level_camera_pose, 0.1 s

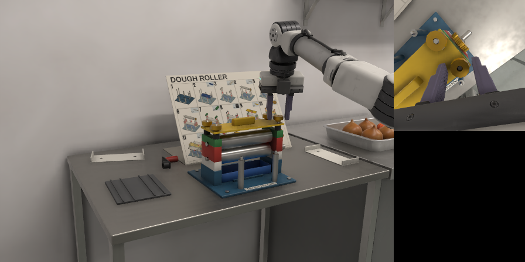R 228 221 1036, 1 98 19, 100 -1 -2, 38. Base. Camera 400, 0 25 97, 100 0 0
R557555509501598519600499498038 B500500500

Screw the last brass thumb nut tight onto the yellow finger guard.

R557556509500600505600500499038
